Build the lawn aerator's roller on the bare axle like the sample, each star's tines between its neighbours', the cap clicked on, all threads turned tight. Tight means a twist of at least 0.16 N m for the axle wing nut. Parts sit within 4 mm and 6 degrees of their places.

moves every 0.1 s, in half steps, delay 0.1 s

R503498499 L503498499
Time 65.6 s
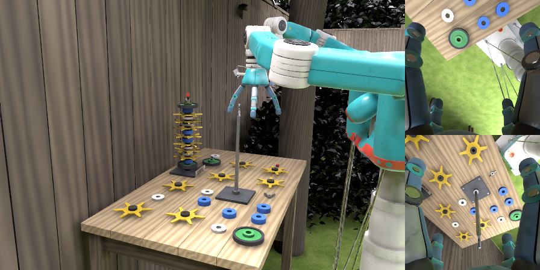C512 R573522597500600500482500402126t500427623i572500623m500572623r428500623e633482635 L543538506500600500518500598126t500573623i573500623m500427623r427500623e552501436

R503498499502496501500 L509492472501494498500e499488470
R502496497503488502500 L522486433502482497500e500480422
R505496493505484503500 L528482405505476496500e504484399
R506496492507482505500 L531482398506474495500
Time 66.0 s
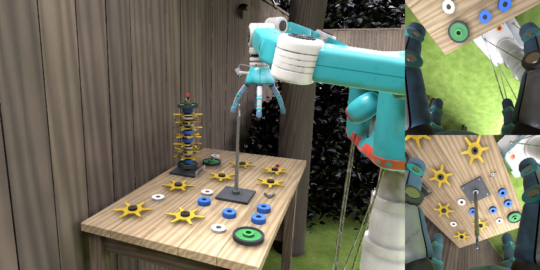C512 R573523596499600501488501401126t500427623i572500623m500572623r428500623e633482635 L545536497501600502509498600126t500573623i573500623m500427623r427500623e552499428

R505496496505482506500 L530480402505474493500
R504498498505482506500 L530482402505476493500
R503498495505482506500 L530482402503476495500
R505496493504482505500 L532482400503474495500
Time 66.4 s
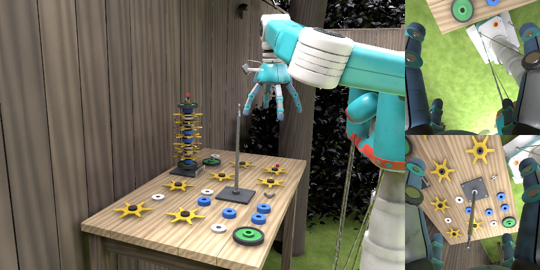C512 R573523596494600505502505400126t500427623i572500623m500572623r428500623e634482635 L552533475505600507490494599126t500573623i573500623m500427623r427500623e556498404

R506496495504482505500 L530482402505476496500
R505498496505484506500 L530482402505476496500
R503498495505484506500 L530482402505476496500
R503498495504482505500 L530482402506474495500
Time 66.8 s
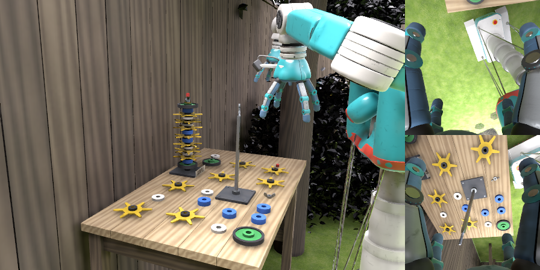C512 R574522595489599508515509402126t500427623i572500623m500572623r428500623e635482635 L558529453506599512471490595126t500573623i573500623m500427623r427500623e568496381

R505498496504482505500 L532482400505474496500
R505498496504482505500 L532482400507476497500
R505496496503482507500 L532482400507476497500
R505496496503484507500 L530482402505474496500
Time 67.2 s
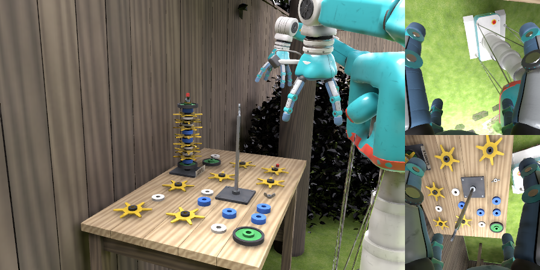C512 R574522594484598509528513405126t500427623i572500623m500572623r428500623e637482636 L565526431505598518453486587126t500573623i573500623m500427623r427500623e592491361

R504498498503484507500 L530480402504474498500
R502500497503482507500 L530480402506476499500
R502498497502486504500 L524486426506482499500
L511492466
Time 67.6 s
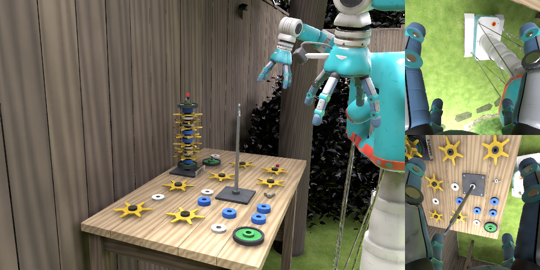C512 R574522593478597508539517409126t500427623i572500623m500572623r428500623e639482636 L571522411503597524437483576126t500573623i573500623m500427623r427500623e626477357

hold
hold
hold
hold
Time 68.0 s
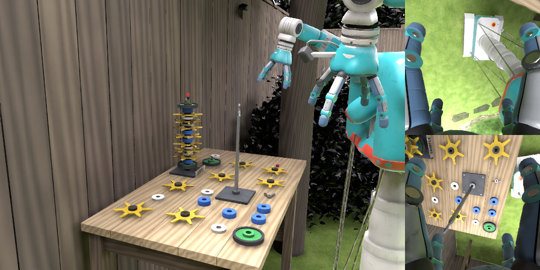C512 R574522593478597508540517410126t500427623i572500623m500572623r428500623e639482636 L571522408503597524436483575126t500573623i573500623m500427623r427500623e631475358

hold
R503496499 L500496500
L503496499
hold
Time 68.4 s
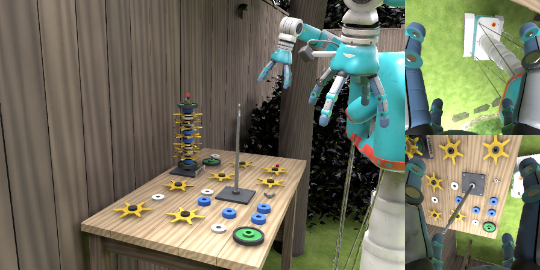C512 R575522593478597508540517410126t500427623i572500623m500572623r428500623e639482636 L571522408503597524436483575126t500573623i573500623m500427623r427500623e631475358

hold
hold
hold
B500500495
B499500487
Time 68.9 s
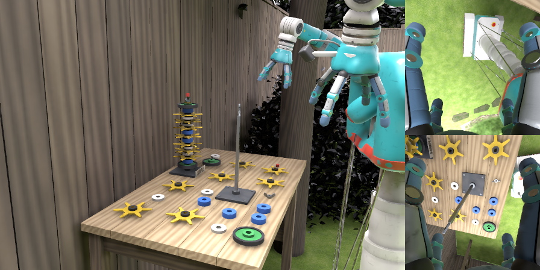C512 R575522593478597508540517410126t500427623i572500623m500572623r428500623e640482636 L572522408503597524436483575126t500573623i573500623m500427623r427500623e632475358

B499500476
R504496501 L502496501 B499499467
B499498459
B498498451
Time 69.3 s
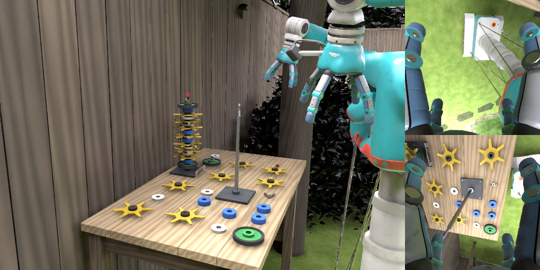C512 R583522597478597510533517407126t500427623i572500623m500572623r428500623e648482636 L566522414504597524442483580126t500573623i573500623m500427623r427500623e624475358

R502498501 B498497445
B498496438
B497495432
R499500502 B497493425
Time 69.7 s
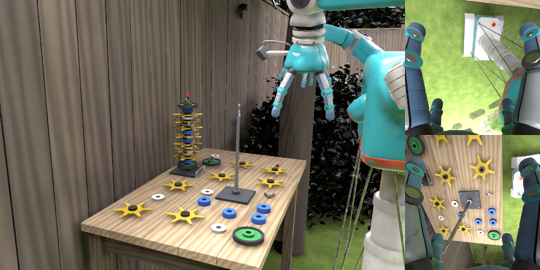C512 R601522606480597513518517403126t500427623i572500623m500572623r428500623e671482634 L554522428508597523456483588126t500573623i573500623m500427623r427500623e604475363

L501498503 B497492420
R502498501 B497490419
B497489417
R500498500502502501500 B497487414
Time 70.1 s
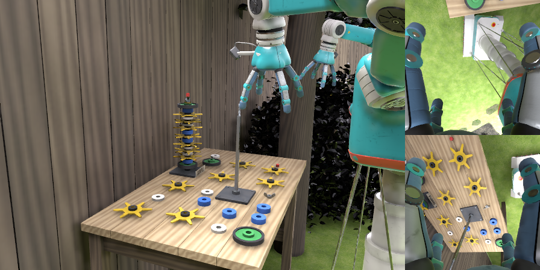C512 R627522613484597517496517401126t500427623i572500623m500572623r428500623e701482625 L542522450513597521476483596126t500573623i573500623m500427623r427500623e576475375

B497485414
R500498500500500500500 B498484414
B499482415
B500480418
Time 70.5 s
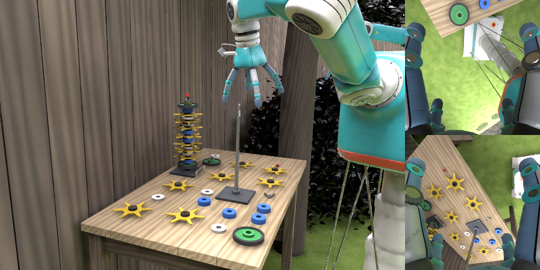C512 R657522614488597521472517405126t500427623i572500623m500572623r428500623e731482608 L536522475517597517499483599126t500573623i573500623m500427623r427500623e551475394

B501479424
B501477432
B501476440
B501474448
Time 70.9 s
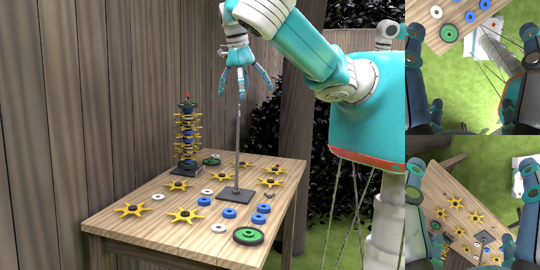C512 R683522609493597523452517414126t500427623i572500623m500572623r428500623e755482586 L534522500521597513521483596126t500573623i573500623m500427623r427500623e531475419

B501473457
L501498498 B501472466
B501471474
B500470482
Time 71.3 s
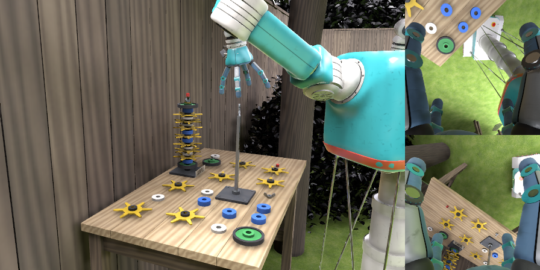C512 R697522604496597524442517421126t500427623i572500623m500572623r428500623e766482571 L536522515522597510533483593126t500573623i573500623m500427623r427500623e521475437

R499498502 B500469490
R498496499 L499498497 B502469493
B510468498
L500498500 B523468509
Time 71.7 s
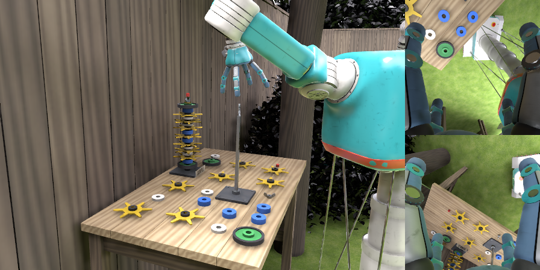C512 R702521602497597524437517424126t500427623i572500623m500572623r428500623e770482565 L536522522523597509538483591126t500573623i573500623m500427623r427500623e518475444

B536470519
R493502510 B546471521
B554472521
L500498500 B557473522
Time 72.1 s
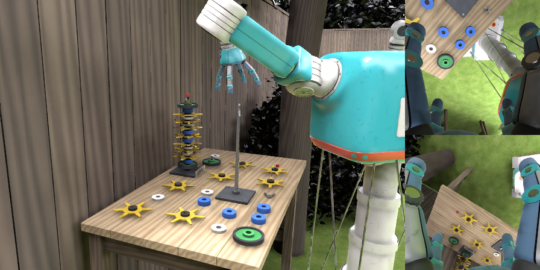C512 R698522619498597524437517425126t500427623i572500623m500572623r428500623e767482578 L532522541523597509539483590126t500573623i573500623m500427623r427500623e514475462

B559474522
R501496498500498500500 B558475522
B554476522
R500498500 B544476522
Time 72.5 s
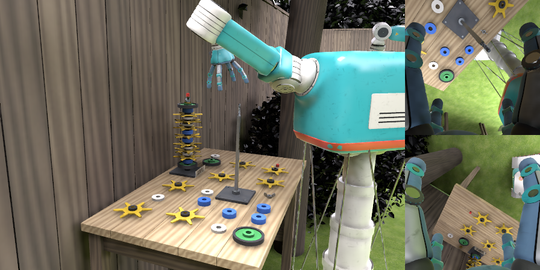C512 R692522644498597524437517424126t500427623i572500623m500572623r428500623e760482602 L525522566523597508539483590126t500573623i573500623m500427623r427500623e507475486

B534477522
B522477523
B509477524
B502477530
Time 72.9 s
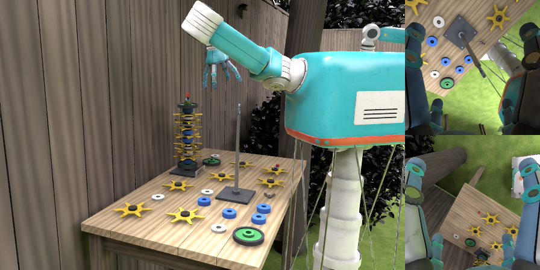C512 R688522657498597524437517424126t500427623i572500623m500572623r428500623e756482616 L521522577523597508539483590126t500573623i573500623m500427623r427500623e502475501

R500496493 L500496493502498501500 B501479524
B501480526
B501480540
B501481549
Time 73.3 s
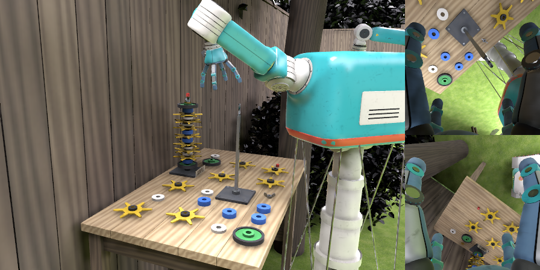C512 R678522661495597524444517419126t500427623i572500623m500572623r428500623e751482626 L520522567521597511530483594126t500573623i573500623m500427623r427500623e507475491

L499498497 B502482556
B502483563
R497498501 L500498500 B503484573
R498498499 B504486577
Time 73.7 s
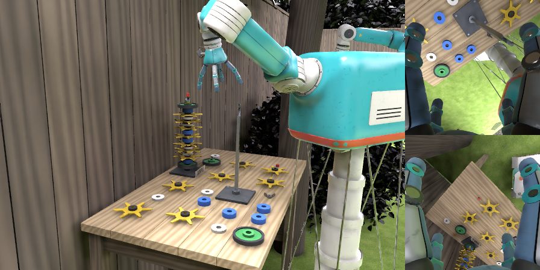C512 R659522667491597523459517411126t500427623i572500623m500572623r428500623e737482644 L518522548519597514514483598126t500573623i573500623m500427623r427500623e518475472

B504488581
B504489584
R498498499 L501498498 B505491584
B506493582
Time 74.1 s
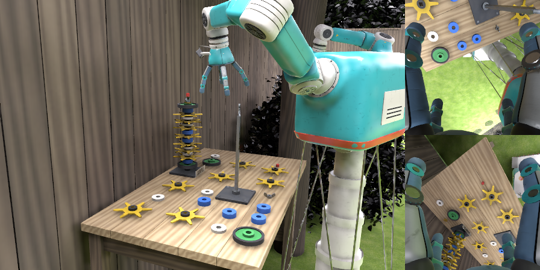C512 R632522670487597520480517404126t500427623i572500623m500572623r428500623e713482666 L522522523516597518492483598126t500573623i573500623m500427623r427500623e538475449

B506495581
R500498500 B506496577
B507498571
B506499564
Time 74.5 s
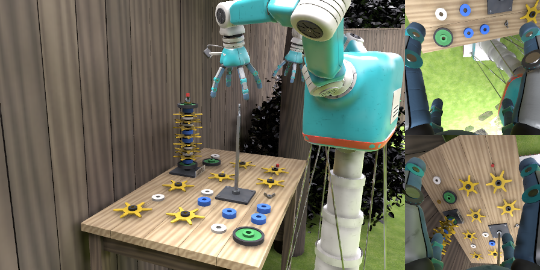C512 R605522668482597517501517401126t500427623i572500623m500572623r428500623e684482682 L529522500511597521471483594126t500573623i573500623m500427623r427500623e562475431

B505500558
R503498499 B504501548
B504502536
L497498501 B503503526
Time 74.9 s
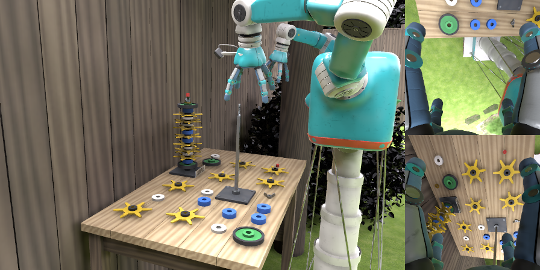C512 R586522663480597514516517403126t500427623i572500623m500572623r428500623e661482689 L537522486508597523457483589126t500573623i573500623m500427623r427500623e581475422

R500498500 B502504516
L501498503
hold
R506496499
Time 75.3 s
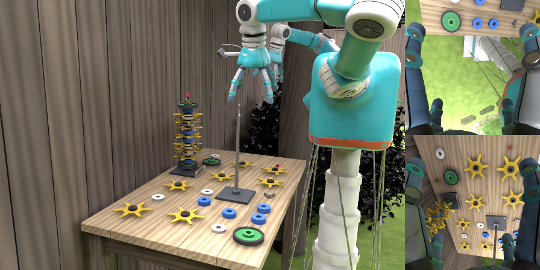C512 R581522662480597513520517404126t500427623i572500623m500572623r428500623e654482691 L538522483507597523453483587126t500573623i573500623m500427623r427500623e587475420

hold
hold
hold
hold
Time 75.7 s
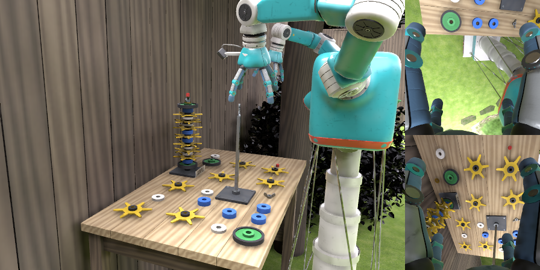C512 R581522662480597513520517404126t500427623i572500623m500572623r428500623e654482691 L538522483507597523453483587126t500573623i573500623m500427623r427500623e586475421

B500500500
R500504500e499510502 L500504500
R500516500e495528504 L500516500e504510505
R500528500e493546507 L500528500e505518506
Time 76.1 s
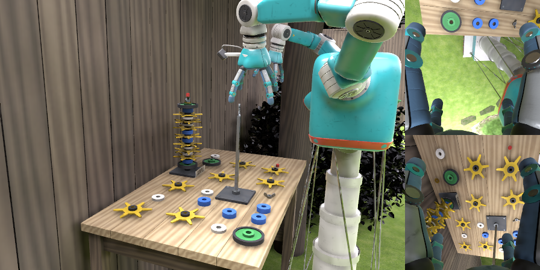C512 R581523662480597513520517404126t500427623i572500623m500572623r428500623e654483691 L538523483507597523453483587126t500573623i573500623m500427623r427500623e586476421

R502536501e493554507 L502536501e505526506
R502546501e494558505 L501546498e505530506
R501546498e494554505 L501546498e505530506
R501540498e495548504 L500540500e504530505
